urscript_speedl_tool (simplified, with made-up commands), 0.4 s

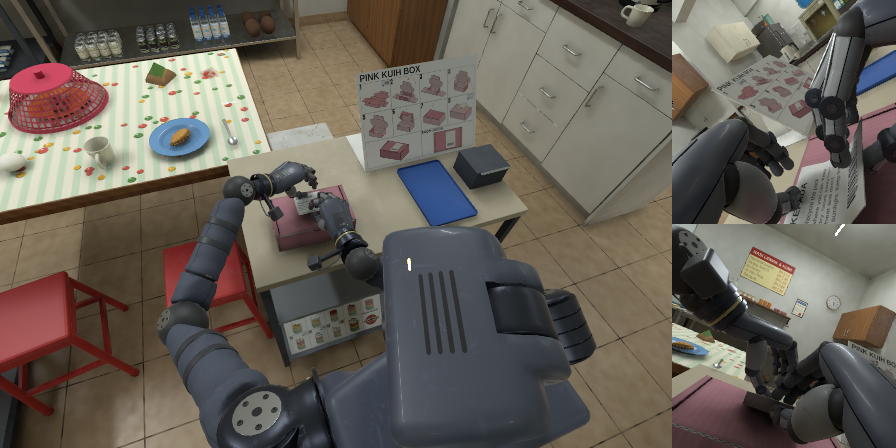R -39 706 570, -45 64 62, -11 -73 67, 4, tips 14 38 124, 21 55 125, 4 58 125, -13 59 121, -28 55 109. L -60 722 658, 37 87 34, -64 50 -58, 18, tips 15 -31 123, 21 -64 125, 4 -65 125, -12 -66 122, -27 -68 110. Base. Camera 1596, 2 80 60, 100 -3 0

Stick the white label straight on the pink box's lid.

right: speedl(in_tool([0.000, 0.000, 0.000, 0.00, 0.00, 0.00]), a=5)
right: rq_move(171)
right: set_thumb([0.003, -0.040, 0.000])
right: set_index([0.000, 0.022, 0.000])
right: set_middle([0.000, 0.016, 0.002])
right: set_ring([0.000, 0.012, 0.002])
right: set_little([0.000, 0.031, 0.000])
left: speedl(in_tool([0.000, 0.000, 0.000, 0.00, 0.00, 0.00]), a=5)
left: rq_move(180)
left: set_thumb([0.000, 0.007, 0.001])
left: set_index([0.000, 0.000, 0.000])
left: set_middle([0.000, 0.000, 0.000])
left: set_ring([0.000, 0.000, 0.000])
left: set_little([0.000, 0.000, 0.000])
set_base([0.000, 0.000, 0.000])
